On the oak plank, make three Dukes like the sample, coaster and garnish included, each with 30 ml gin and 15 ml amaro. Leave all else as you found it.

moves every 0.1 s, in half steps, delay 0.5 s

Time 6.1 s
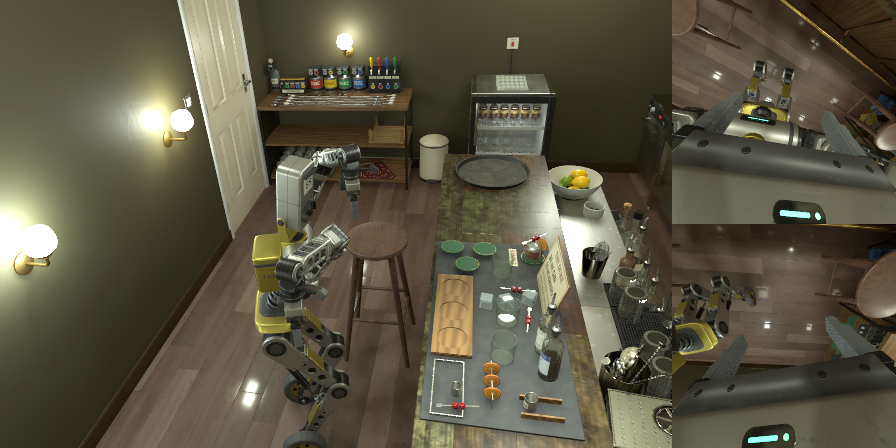C532 R451767528500600500507500400110e478733591 L496748662500600500508500400110e468728719

hold
R500496500 L500496500
R500486500e500486500 L500486500e500486500
R500472500e500470500 L500472500e500468502
R500458500e500458500 L500458500e500458500
R500448500e498456500 L500448500e497456494
R500446500e496456498 L500446500e489454491
R500454500e498458500 L500454500e493454495
R500460500e500458500 L500458500e498458500
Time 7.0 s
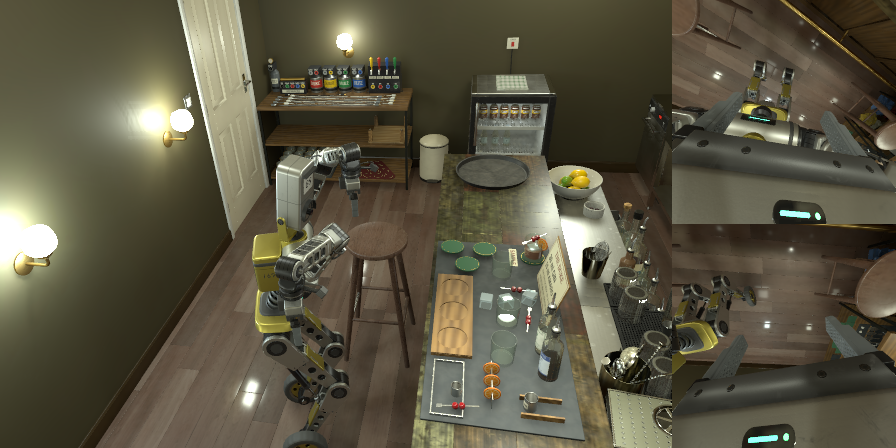C532 R451764528500600500507500400110e478732591 L496746662500600500507500400110e468727719

R500460500e500458500 L500462500e504460502
R500460500e500458500 L500462500e504460502
R500460500e500458500 L500460500e500458500
R500460500e500458500 L500458500e500458500
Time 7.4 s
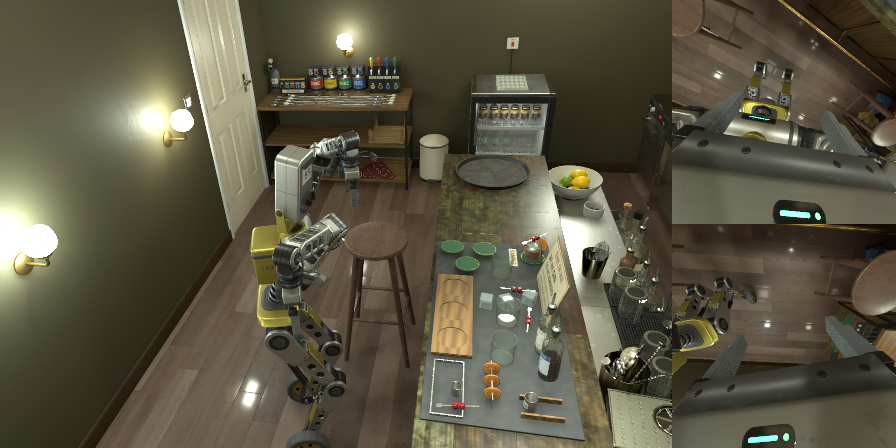C532 R451754528500600500507500400110e478723591 L496735662500600500508500400110e467717718

R500460500e502458500 L500460500e504460502
R500462500e502458500 L500462500e506460503
R500468500e504460500 L500466500e505460507
R500478500e504470500 L500478500e503468508
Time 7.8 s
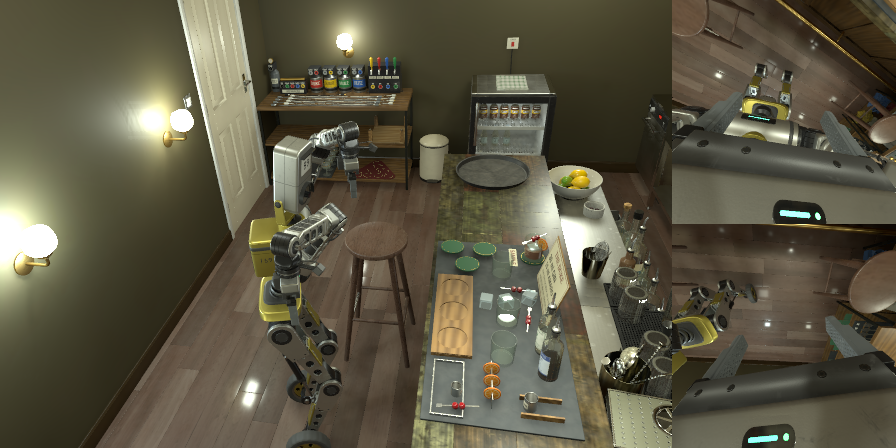C532 R451745528500600500507500400110e478714591 L496726662500600500507500400110e467708718

R500492500
hold
hold
hold
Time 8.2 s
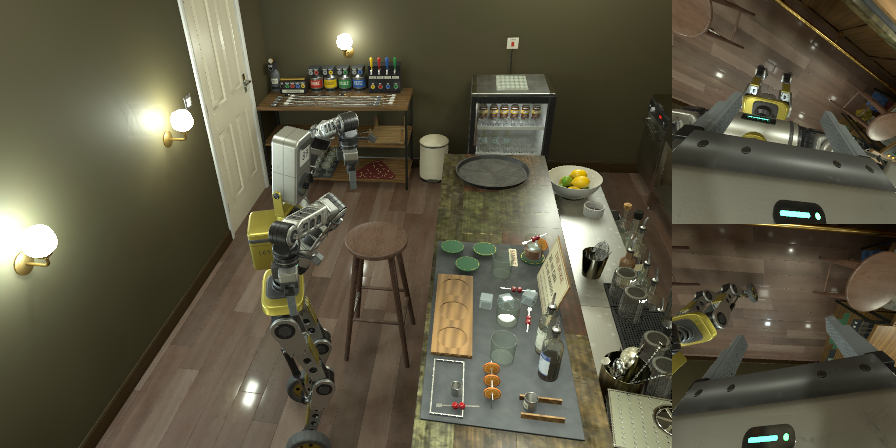C532 R451736528500600500507500400110e478705591 L496718662500600500507500400110e468700718

hold
hold
L500498496496498502500
L503494488486492502500
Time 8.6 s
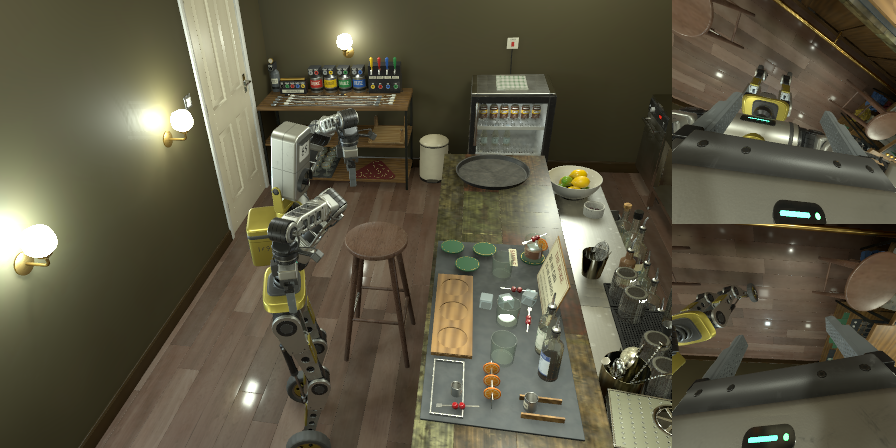C532 R451735528500600500507500400110e479701591 L496716662500600500508500400110e468696719

L509490479473486505500e502498520
L512482469461480507500e498498530
L514468463450474510500e499498538
L519452460442466515500e501500544
L525436459433460522500e500502550
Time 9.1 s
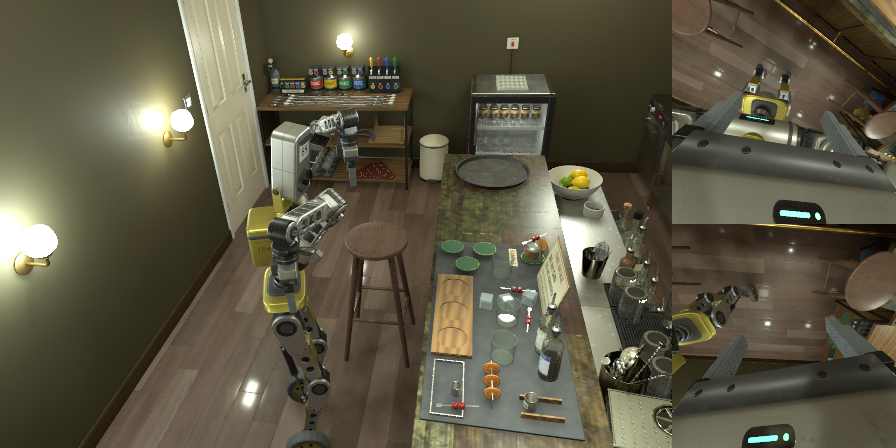C532 R451735528500600500507500400110e479701591 L496716661499600498509498400110e468696719

L533418464428456530500e500504554
L541398477423454535500e497506558
L551384494421452539500e497508560
L561376513420452543500e495510560
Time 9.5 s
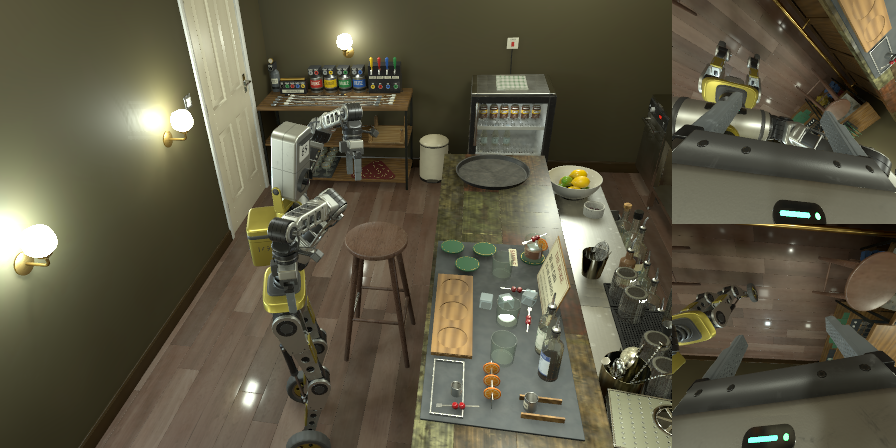C532 R451735528500600500507500400110e479701591 L498711655496594467526469409110e468695725

L567376532424456545500e495512556
L571384549428460546500e496512552
L571398561432466544500e494512548
L567416566441472539500e493512541
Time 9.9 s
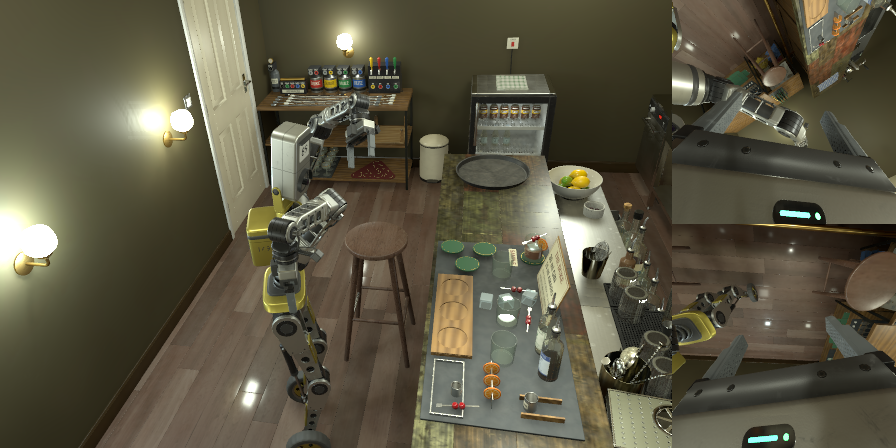C532 R451735528500600500507500400110e479701591 L506692648497562422561439450110e468696736

L557434563452476531500e494510532
L542454551465484522500
L526474533478490514500
L512488516491496507500
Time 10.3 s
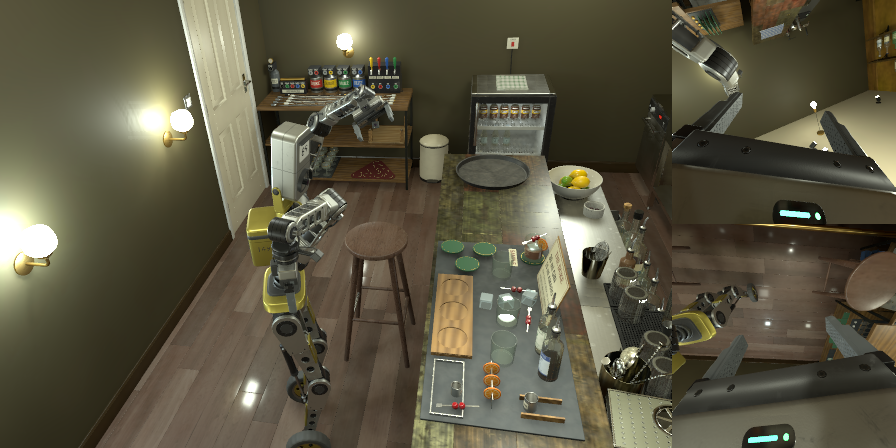C532 R451735528500600500507500400110e478701591 L520667656514514402588453506110e467698748

L502496502498498502500
L498500498
hold
hold
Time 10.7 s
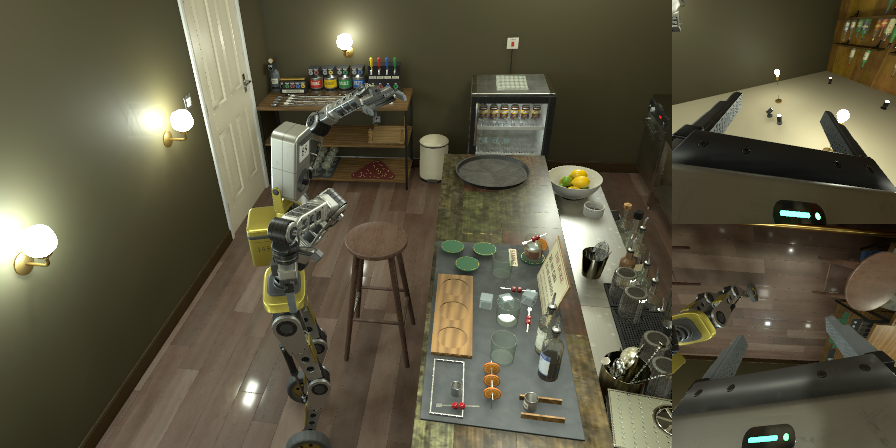C532 R451735528500600500507500400110e479701591 L531654669528487405593478530110e466701755

L500498500500500502500
L500494502495500505500
L502486504486500514500
L505478511477498523500
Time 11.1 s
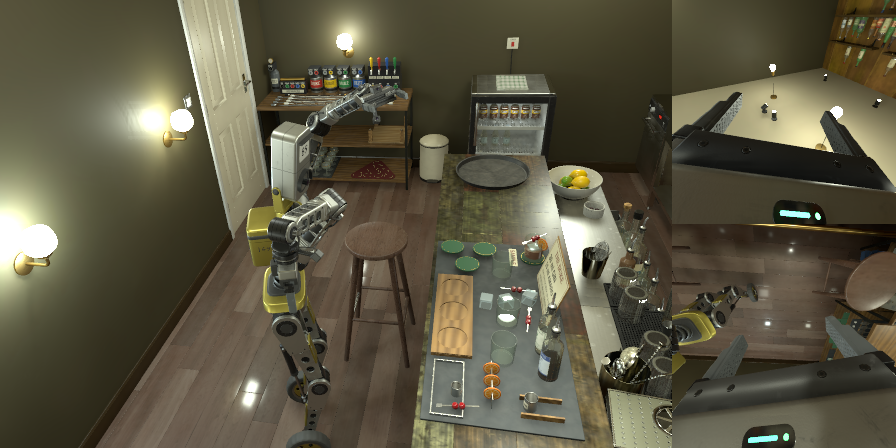C532 R451735528500600500507500400110e479701591 L532653669530485406593481532110e466701756

L508474515470498533500
L512468522463500544500
L517466528453500553500
L522468537444502562500e482498514
L527474544437502569500e482500516
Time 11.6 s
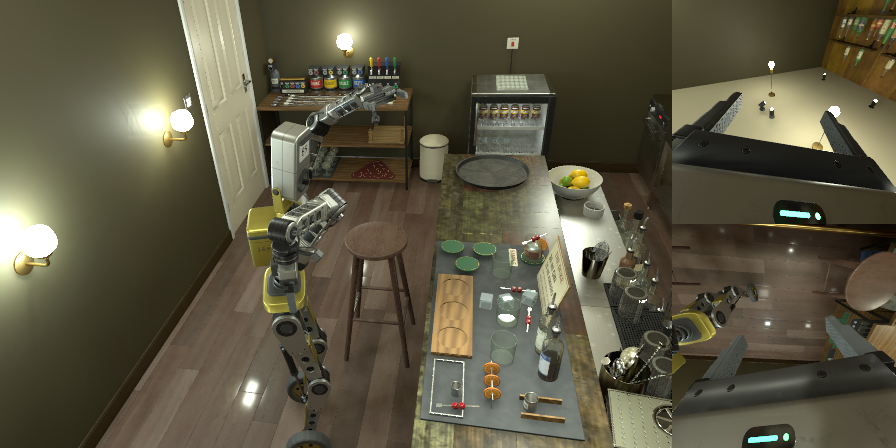C532 R451735528500600500507500400110e479701591 L532652670531482407593487533110e466701756

L534484552433502575500e482502518
L541500559426504582500
L547518566421504587500
L548540568417504591500e480504520
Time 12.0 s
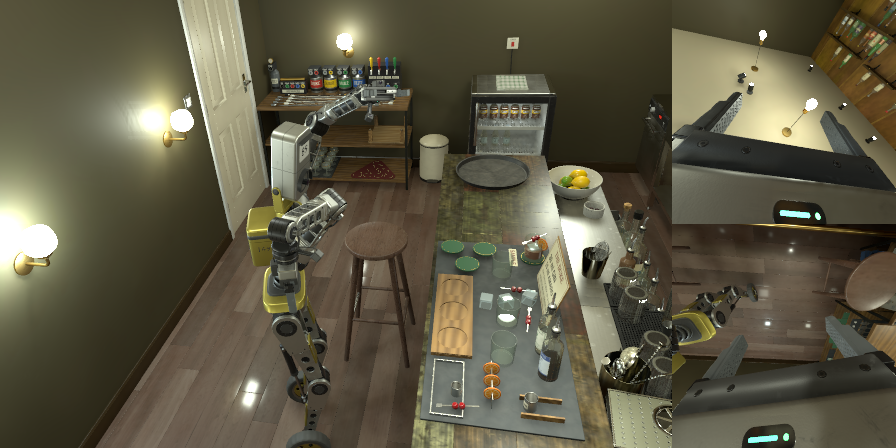C532 R451735528500600500507500400110e479701591 L535645674539468414591525532110e464701758

L546562568412500592500e480504520
L538586567410496594500e480506520
L529610562410492596500e480506520
L515630556412486596500e480506520
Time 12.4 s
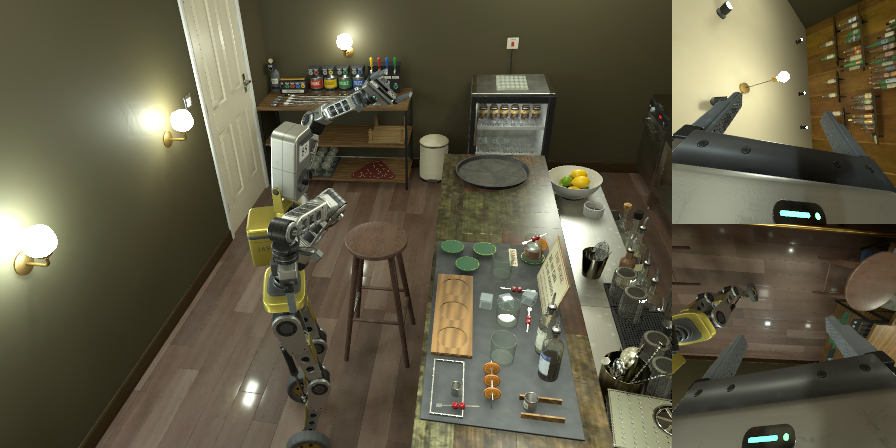C532 R451735528500600500507500400110e479701591 L542642685559456433561579503110e460702762

L502646553418478595500e482508518
L488660549429472592500e486508516
L478668546445466588500e492508513
L470672545466466585500e501508510
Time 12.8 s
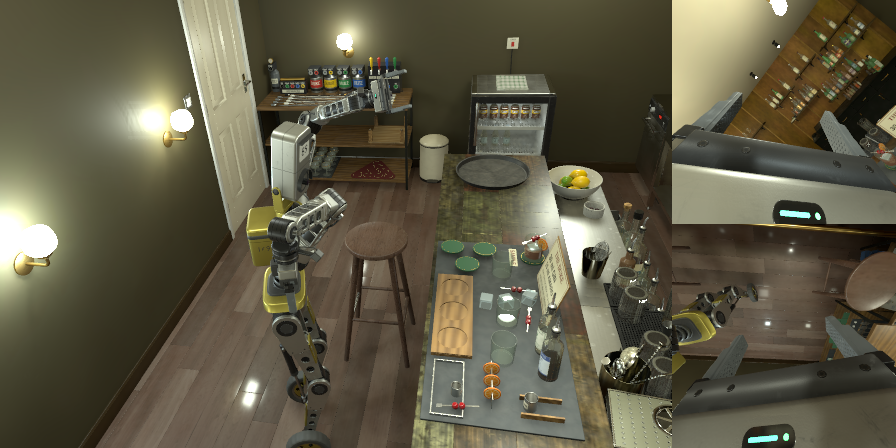C532 R451735528500600500507500400110e479701591 L551655700586471458502584445110e456703766

L461668542482470582500e507508507
L453658539497478578500e514506504
L448640534505486573500e518506500
L442618529508492565500e518506498
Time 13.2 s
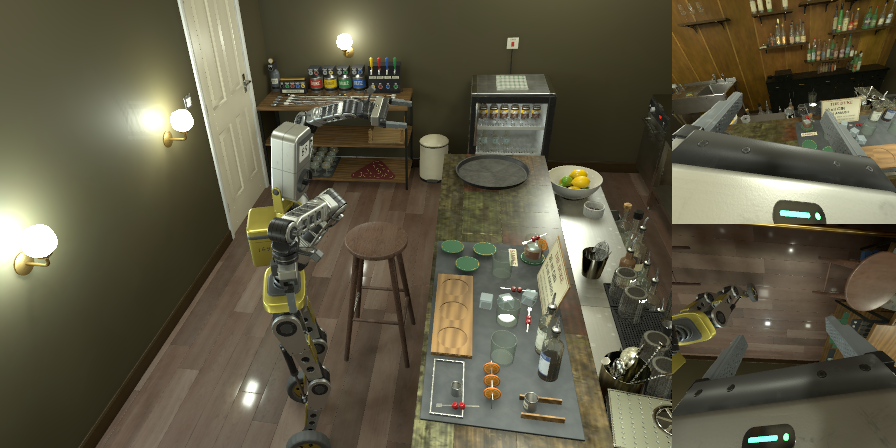C532 R451735528500600500507500400110e479701591 L552685711596516477474525407110e452705771

L443594523509498557500e516506498
L447572520508502549500e514504498
L456552515505502539500
L469534508503500527500
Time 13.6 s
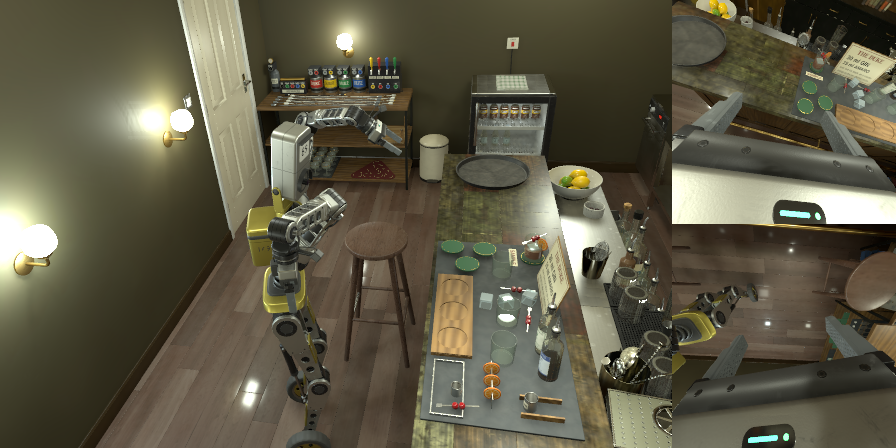C532 R451735528500600500507500400110e479701591 L544721720575566490490497401110e453707773

L481518506502500516500
hold
hold
hold
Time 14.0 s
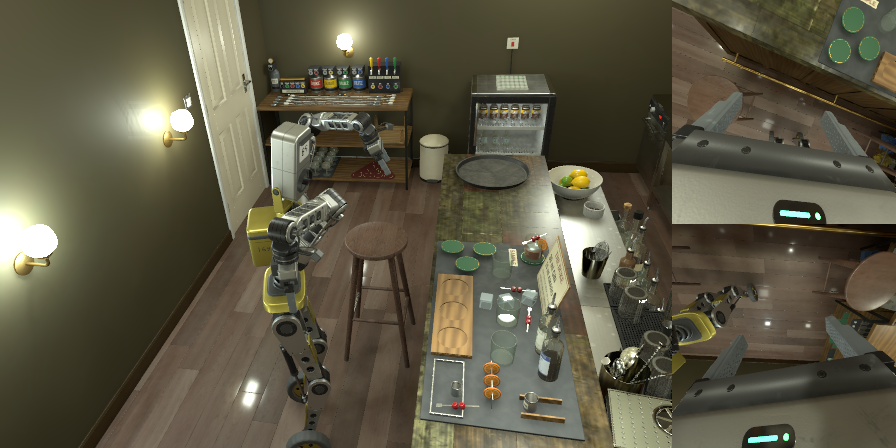C532 R451735528500600500507500400110e479701591 L532742725540591497494499400110e456708773

R498498498498500502500
R491482491491498507500
R479450477476496519500
R464406465456494533500 L500500500
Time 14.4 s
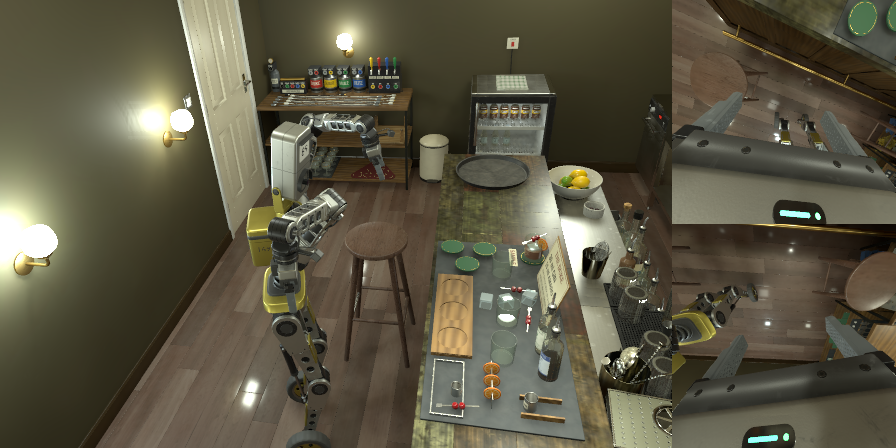C532 R451735528500600500507500400110e478701591 L527747727527596498493500400110e457709773

R452354464438492549500
R451298474422492565500
R462240501412492578500
R484192548407494590500
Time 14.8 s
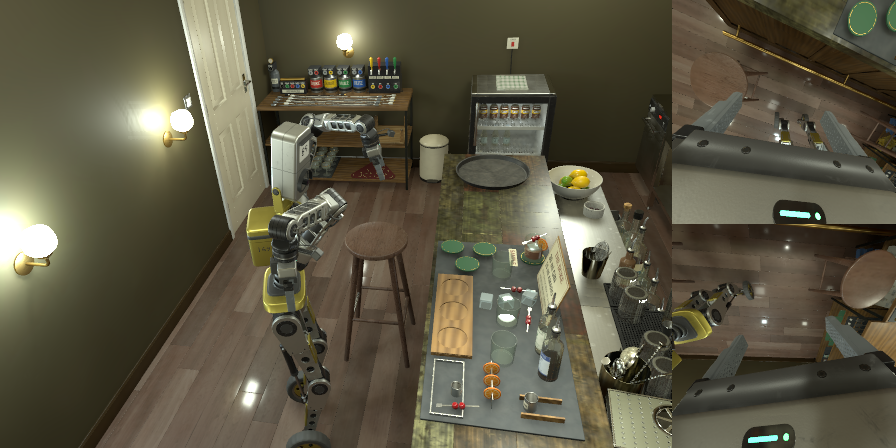C532 R449732527496600495508495400110e479701592 L527747727527596498493500400110e458709773

R517164607406500600500
R560164670407506604500
R600192723411512602500
R631244755418518597500
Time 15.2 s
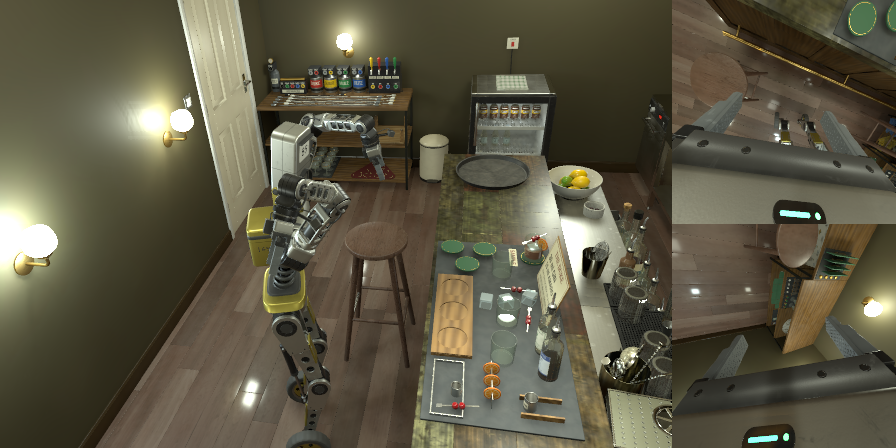C532 R440697520462577449524455414110e482701598 L527747727528596498493500400110e458709773

R644306761427522588500
R643366741437524575500
R621418698451522559500
R590456638465516540500
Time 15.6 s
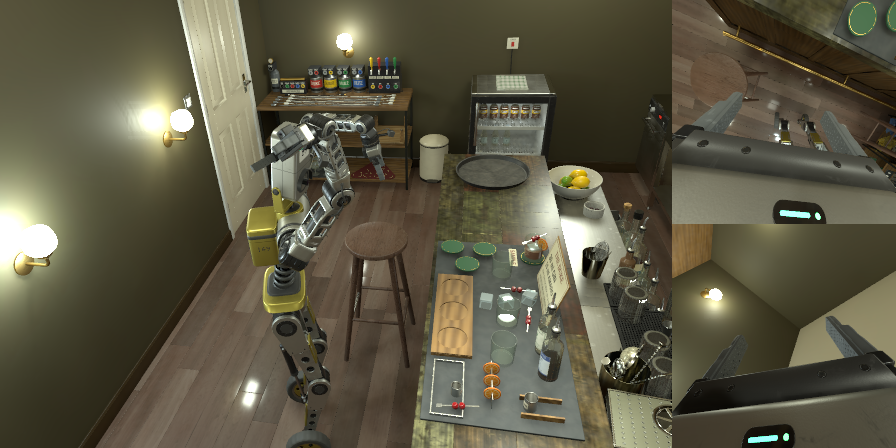C532 R446628547435491424565441452110e485701611 L527747727528596498493500400110e458709773

R550480574479510522500
R519494526
hold
hold
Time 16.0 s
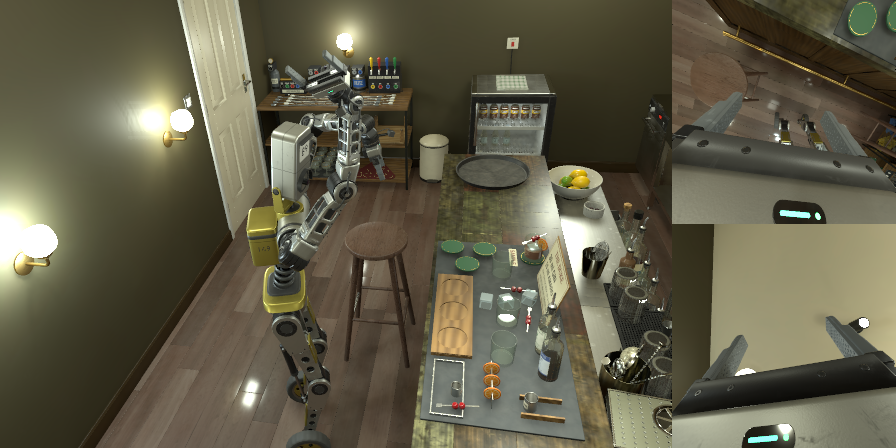C532 R475591600452424456587466464110e488703624 L527747727528596498493500400110e458709773

hold
hold
R496498498
R493494495498500502500
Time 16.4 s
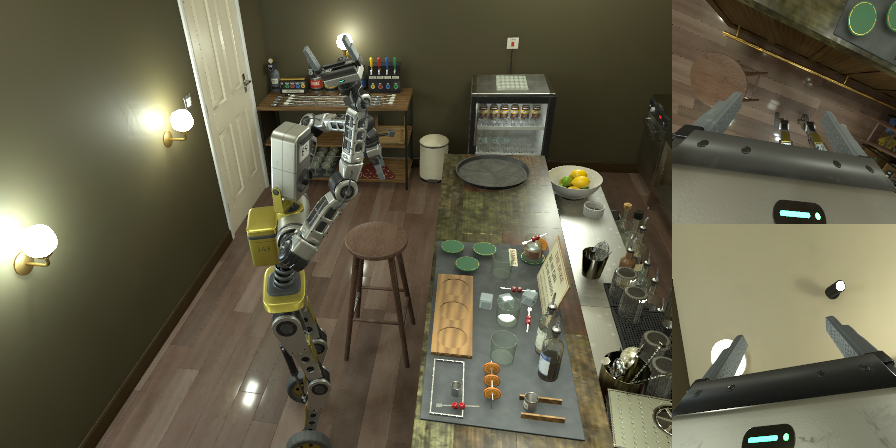C532 R484587614461413469589474462110e489705627 L527747727528596498493500400110e458709773

R487488492494500503500
R481484490492502503500
R475480491489504505500e501496472
R470478494485504508500e502498464
R470478502479504510500e503498460
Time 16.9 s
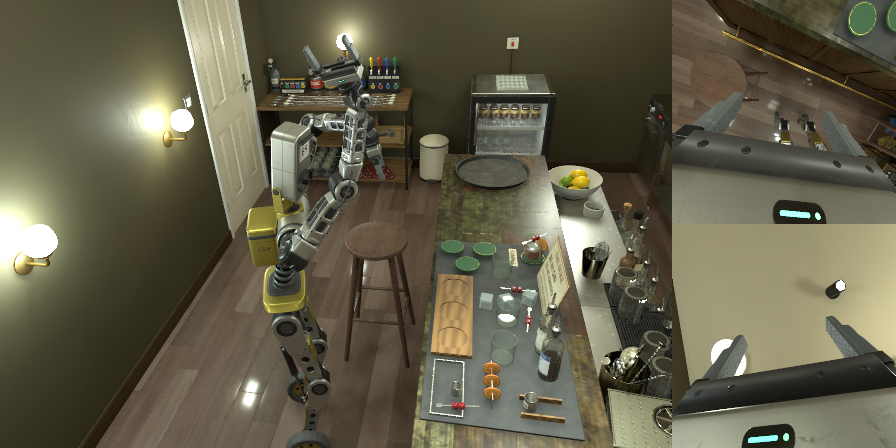C532 R484587614461413469589474462110e489705627 L527747727528596498493500400110e458709773

R471478511474506513500e499498458
R471480523472508517500e499498454 L500500500
R477486540468510518500e498500447
R489496557461514524500
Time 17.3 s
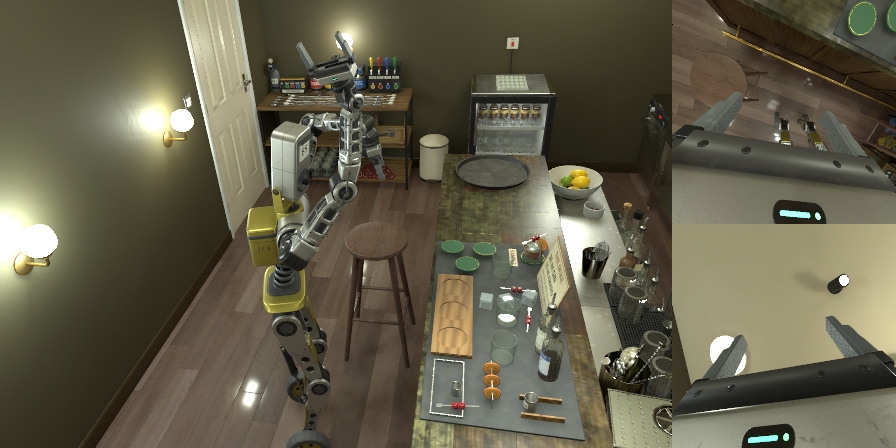C532 R479583612464410476589474463110e489704624 L527746727528596498493500400110e458709773

R510510572454516529500
R532526586451518537500
R559548594449522542500e490510434
R585574599444526550500e490512432
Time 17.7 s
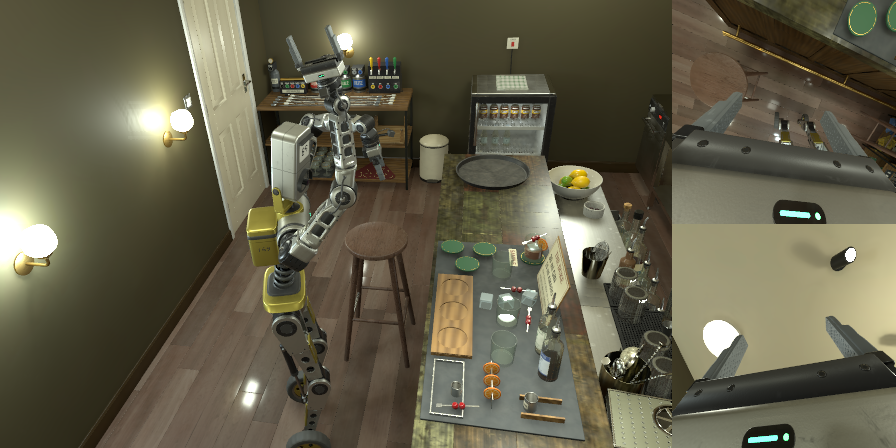C532 R473579615473404495590476463110e489704615 L527747727528596498493500400110e458709773

R613604596441530555500e486516428
R635636581442534562500e484518430
R652670558442536568500e482522431
R657698531441536574500e482524435
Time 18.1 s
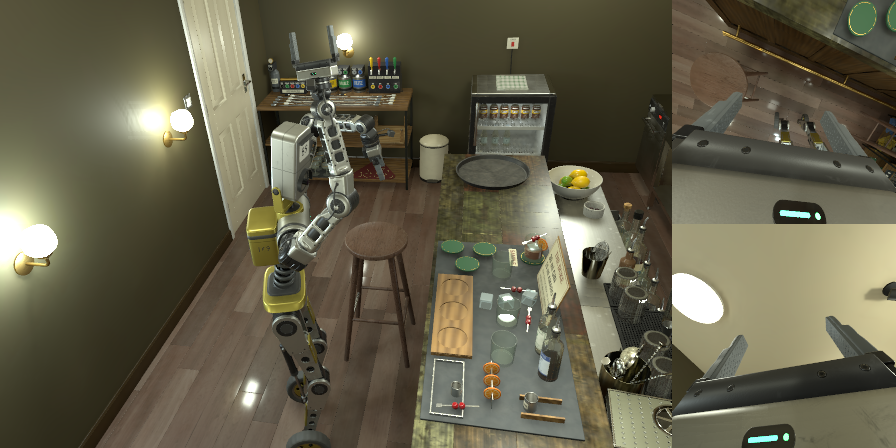C532 R476582632497405530590484459110e488704602 L527747727528596498493500400110e458709773

R653724502442536578500e479526437
R636744474446536582500e479528441
R609754447448534582500e478530445
R575754426450532583500e478530449
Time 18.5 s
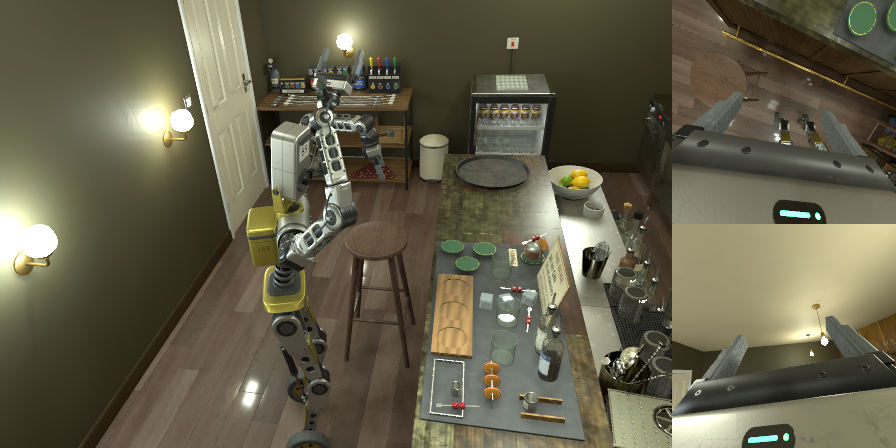C532 R502606650542433560582500443110e486708588 L527747727528596498493500400110e458709773

R542744414454528581500e477530455
R511728411459524578500e478528461
R485706410461520574500e480528465
R464680413465516570500e483526470
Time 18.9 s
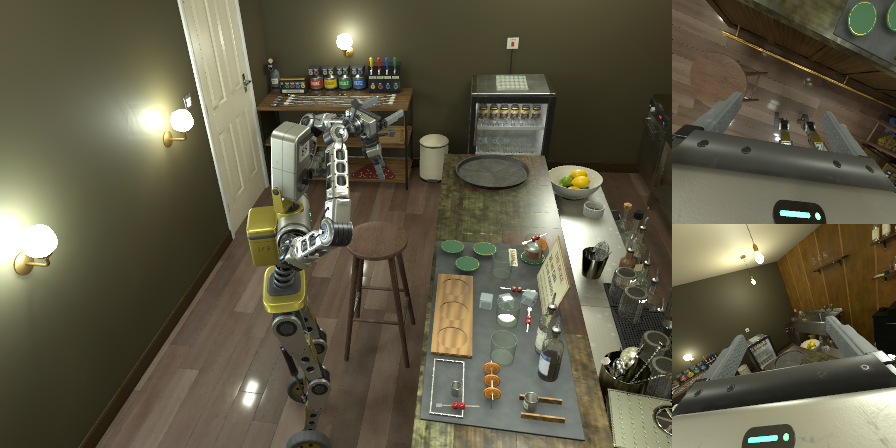C532 R532655649580495559559513421110e482714574 L527747727528596498493500400110e458709773

R453652422470512563500e485524474
R448624433473510555500e486522478
R448596443478506546500e490518485
R455570456484504536500e491516487
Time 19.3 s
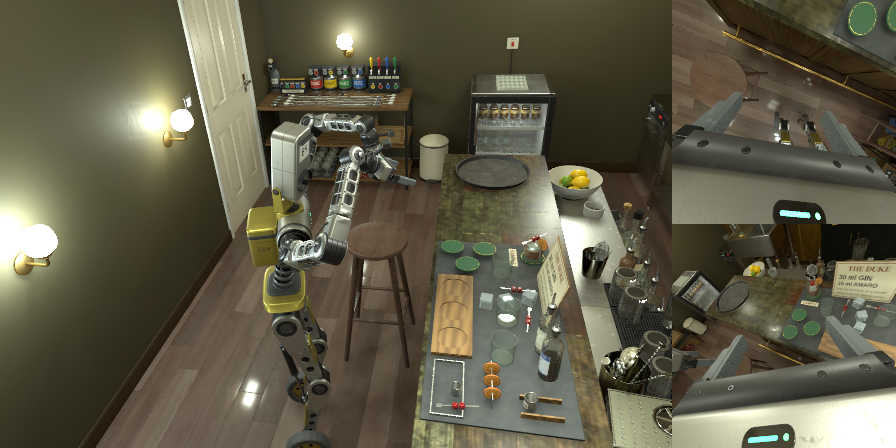C532 R540706631574558535535512407110e477721563 L527747727528596498493500400110e458709773

R463548469489504527500e493510491
R476530481494502517500
R489514491497500508500
hold
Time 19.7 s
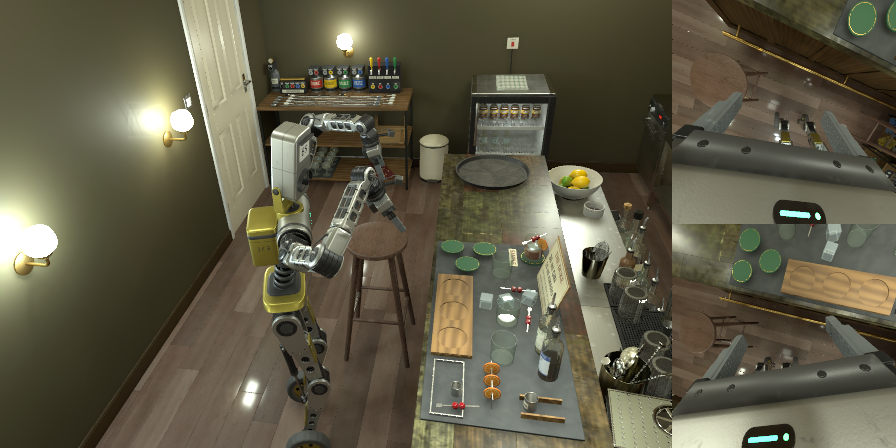C532 R530737615543589513523503403110e474727557 L527747727528596498493500400110e458709773

hold
hold
hold
hold
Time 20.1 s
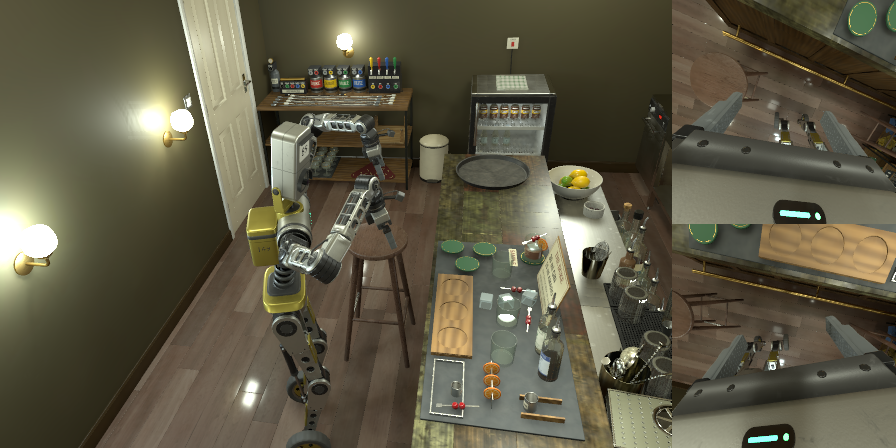C532 R523747609528596506521501402110e472730555 L527747727528596498493500400110e458709773

B500500495
B500500486
B500500477
L500500498 B500500468
L500500498 B500500459
R498500498 B500500451
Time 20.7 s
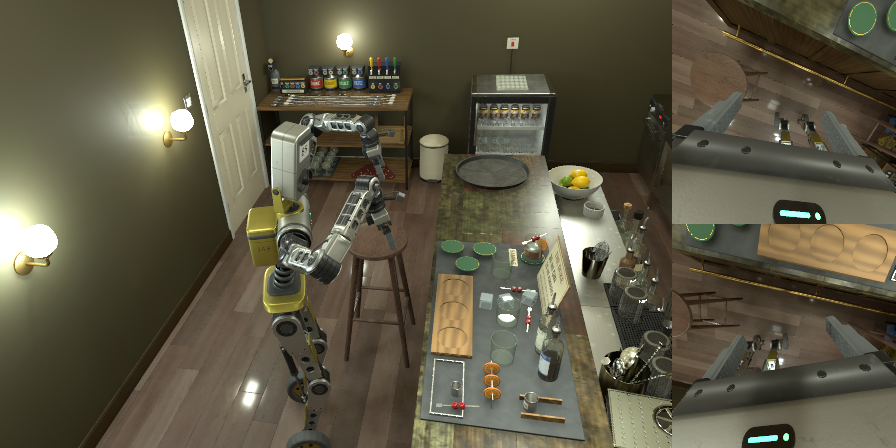C532 R523747609527596506521500402110e472730554 L527747727528596498493500400110e458709773

L500500498 B500500444
L500500498 B500500438
B500500432
R500500500500502502500 B500500427
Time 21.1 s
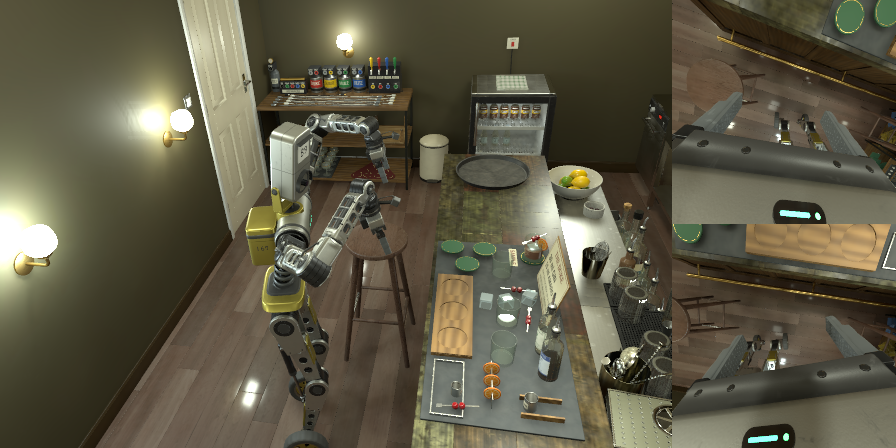C532 R518747602528596504514500401110e465730552 L531747719527596496486500401110e464709771

L500500498500502500500 B500500423
R500500500500500500500 B500500420
B500500418
B500500417
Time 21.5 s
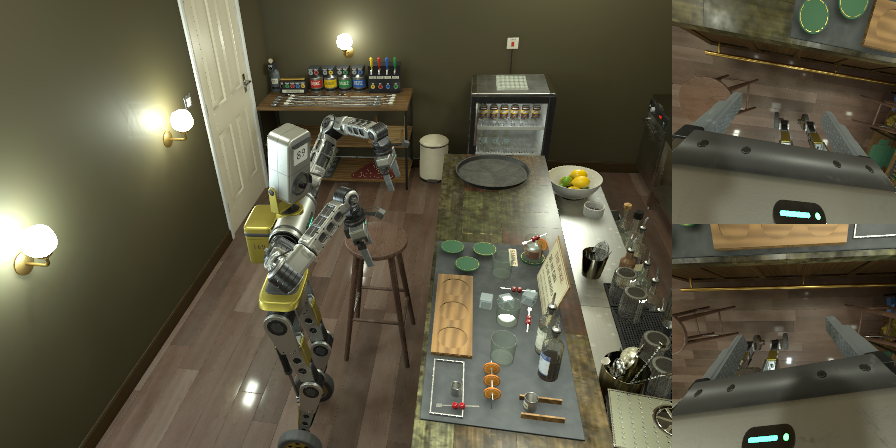C532 R505747587528596499496500400110e445730547 L538747700526596491469500405110e480709763

B500500417
B500500419
B500500421
B500500424
